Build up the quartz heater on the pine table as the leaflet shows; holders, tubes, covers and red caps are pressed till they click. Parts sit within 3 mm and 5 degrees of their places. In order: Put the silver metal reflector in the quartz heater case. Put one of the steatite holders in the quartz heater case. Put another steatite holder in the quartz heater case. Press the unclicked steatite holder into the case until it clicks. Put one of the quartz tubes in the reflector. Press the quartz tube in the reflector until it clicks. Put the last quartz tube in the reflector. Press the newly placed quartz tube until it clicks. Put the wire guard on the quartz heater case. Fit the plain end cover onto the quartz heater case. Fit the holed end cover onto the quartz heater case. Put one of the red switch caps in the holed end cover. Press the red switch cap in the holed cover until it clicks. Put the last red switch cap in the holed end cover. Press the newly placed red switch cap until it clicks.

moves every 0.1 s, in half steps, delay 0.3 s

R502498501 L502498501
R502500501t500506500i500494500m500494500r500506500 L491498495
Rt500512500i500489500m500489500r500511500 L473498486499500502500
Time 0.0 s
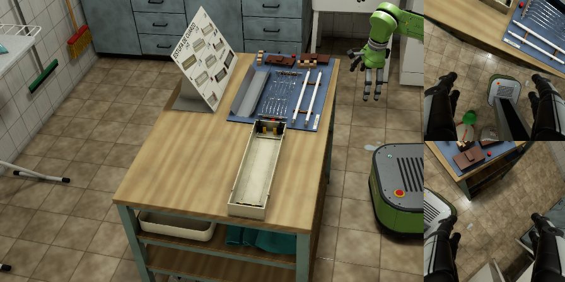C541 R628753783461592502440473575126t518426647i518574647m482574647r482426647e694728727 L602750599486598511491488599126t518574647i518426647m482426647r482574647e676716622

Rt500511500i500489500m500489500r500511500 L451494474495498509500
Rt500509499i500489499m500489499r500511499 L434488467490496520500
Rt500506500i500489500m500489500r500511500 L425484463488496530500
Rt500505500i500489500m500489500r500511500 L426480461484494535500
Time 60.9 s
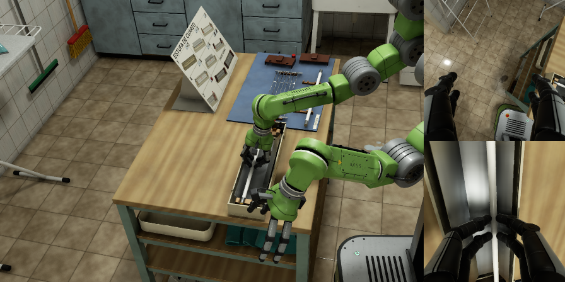C541 R506802566480598505406479526006t518489646i518510646m482511646r482489646e593727576 L506744443456590496487499599126t518574647i518426647m482426647r482574647e595724474

Rt500498500i500502500m500502500r500498500
Rt500498500i500502500m500502500r500498500
Rm500502500
Ri500502500m500502500r500498500
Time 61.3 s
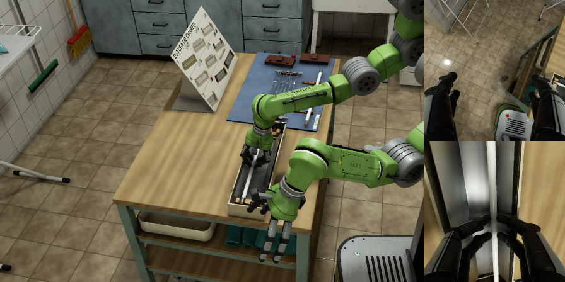C541 R505802566480598505406479526008t518487646i518512646m482512646r482487647e593727576 L506744443456590496487499599126t518574647i518426647m482426647r482574647e595724474

Rt500499500i500502500m500502500r500498500
Rt500499500i500502500m500502500
R504496501t500499500i500502500
hold
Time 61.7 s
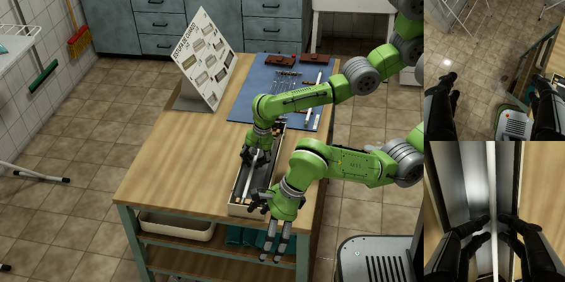C541 R505802566480598505406479526013t518485646i518514646m482515646r482485647e593727576 L506744443456590496487499599126t518574647i518426647m482426647r482574647e595724474

R502496501
R502494501
R502492501501500498500
R499492502498500491500
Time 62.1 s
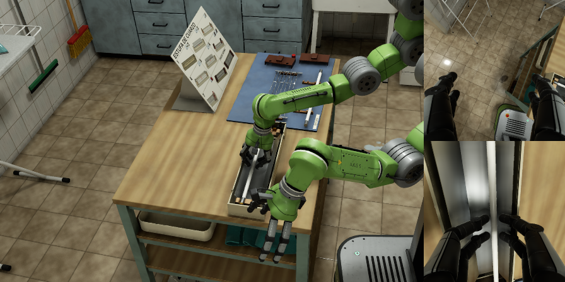C541 R506802566480598505406479526016t518484646i518516646m482516646r482484647e593727577 L506744443456590496487499599126t518574647i518426647m482426647r482574647e595724474

R497490503496498486500t500502501i500498501m500498501r500503500
R497488503497498487500t500504501i500496501m500496501r500506500
R499488502498500491500t500504500i500496500
R502490501499500496500t500506500i500494500m500494500r500506500
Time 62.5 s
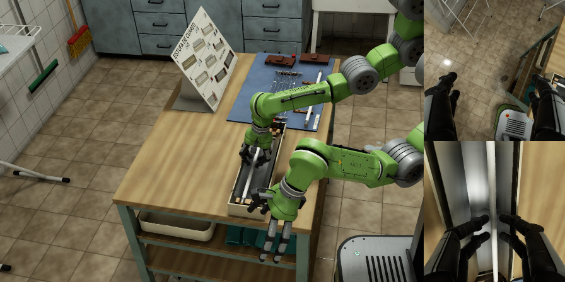C541 R505800566484599504405483527016t518484646i518516646m482516646r482484647e592726576 L506744443456590496487499599126t518574647i518426647m482426647r482574647e595724474

R502492501t500506500i500494500m500494500r500506500
R504498501t500505500i500495500m500494500r500506500
R502502501t500505500i500494500m500494500
R502506501t500505498i500493497m500492497r500507497
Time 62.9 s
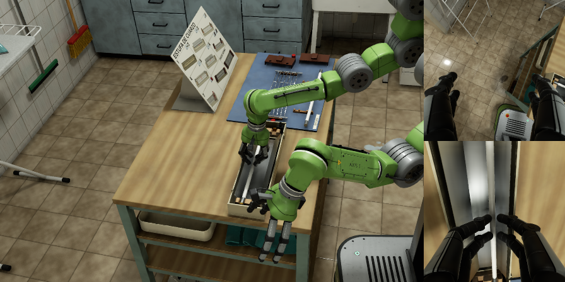C541 R505798566489599503404489526005t518490647i518511647m482511647r482490647e587724576 L506744443456590496487499599126t518574647i518426647m482426647r482574647e596724474

R502506501t500516492i500478488m500477487r500522487
R502512501t500518490i500474485m500474485r500526485
R504516501t500512494i500482491m500482491r500518491
R506526502t500504498i500493497m500493497r500507498
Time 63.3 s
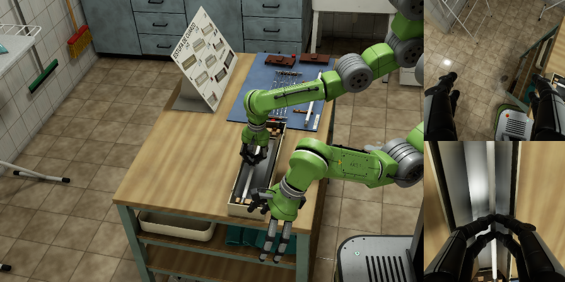C541 R505799566490599503404489526000t518495647i518506646m482506647r482495647e587724576 L506744443456590496487499599126t518574647i518426647m482426647r482574647e595724474

R506534502t500502499i500496498m500496498r500504499
R503532503t500505497i500492496m500491495r500507498
Rm500489495
Ri500490496
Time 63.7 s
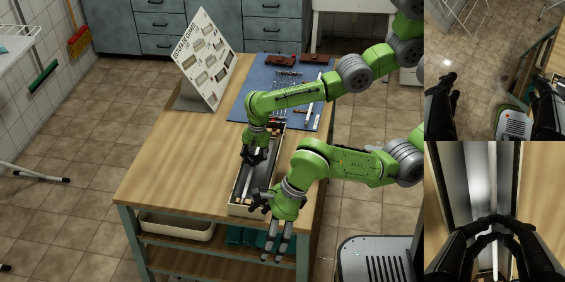C541 R506800566488599504404488526000t518496646i518507647m482508647r482497644e587724576 L507744442456590496487498599126t518574647i518426647m482426647r482574647e595724474

R503530503
R503528503
R501512502t500505499m500488496r500507500
R499494504m500489496
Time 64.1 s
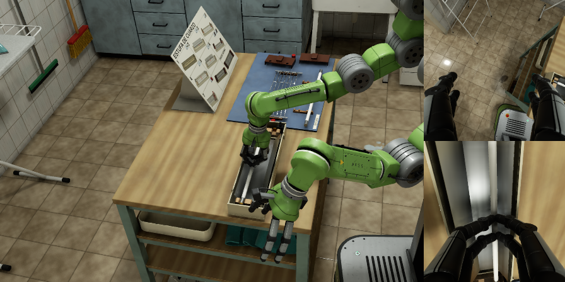C541 R506800566488599504404488526000t518496645i518508646m482508647r482497643e587724576 L507744442456590496487498599126t518574647i518426647m482426647r482574647e595724474

R501468504t500502499i500493497m500492496r500503500
R505446512498500499500t500499500i500498499m500497498r500498501
R525442538499500498500t500490500i500507500m500506499r500489501
R544456566497500495500t500486500i500512500m500511499r500485501
R553474585498502493500
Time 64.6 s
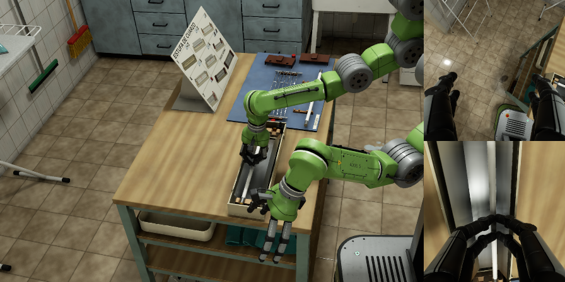C541 R505798567490599504404489526000t518495646i518507647m482508648r482497645e587724576 L506744443456590496487499599126t518574647i518426647m482426647r482574647e595724474

R556490597498502493500
R556500599498502493500
R556502597498500491500i500501500
R558502597500500492500
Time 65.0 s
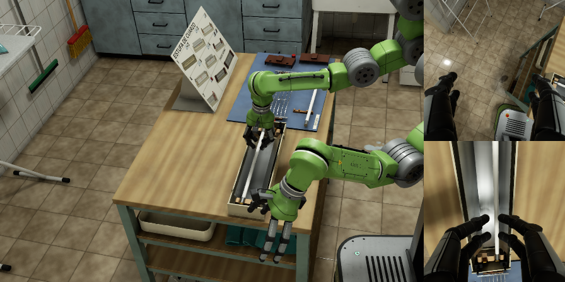C541 R512788578492600502404492527017t518483646i518516646m482516646r482484646e594722581 L506744442456590496487498599126t518574647i518426647m482426647r482574647e596724474

R559500595500502492500
R563500594500502492500
R563498594500502494500
R565500593500502494500
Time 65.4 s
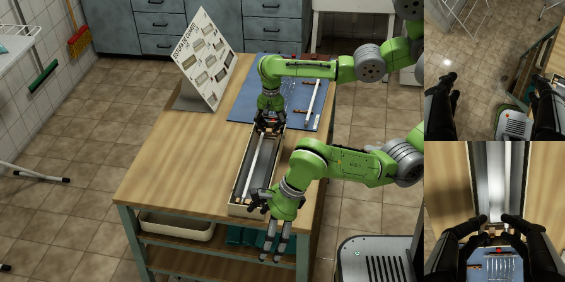C541 R524788599496600500404497527022t518481646i518519647m482519646r482481647e602722586 L506744443456590496487499599126t518574647i518426647m482426647r482574647e595724474

R566500591500502492500
R567500589498500491500
R568500590498500491500
R569500588500502492500
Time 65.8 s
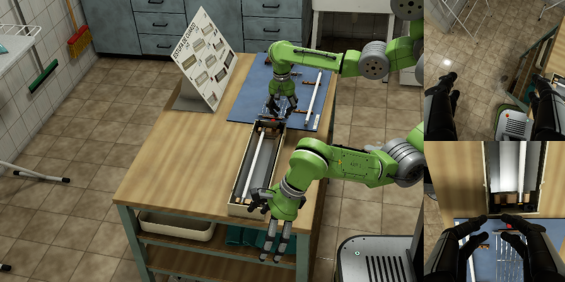C541 R539788621502600498404502529022t518481646i518519647m482519646r482481647e608722590 L506744443456590496487499599126t518574647i518426647m482426647r482574647e595724474

R571500586500502492500
R574500585500502494500
R572500584500502494500
R570504584500500492500
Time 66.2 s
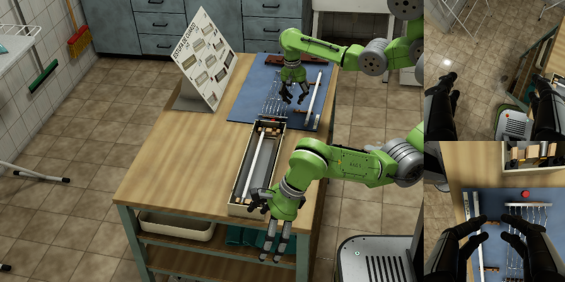C541 R551788638506600497405507529022t518481646i518519647m482519646r482481647e609722594 L506744443456590496487499599126t518574647i518426647m482426647r482574647e595724474

R565510578500500492500
R544528552
R519542520
R505530504
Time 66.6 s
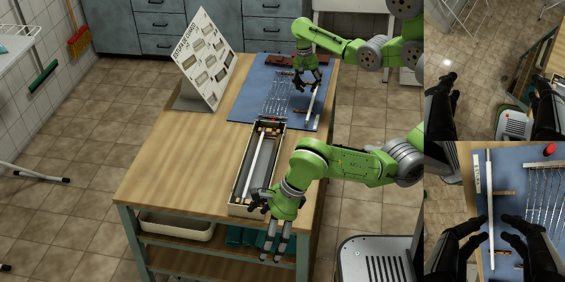C541 R566789656511599495405512530022t518481646i518519647m482519646r482481647e609722600 L506744443456590496487499599126t518574647i518426647m482426647r482574647e595724474

R500510500
hold
hold
R501516496
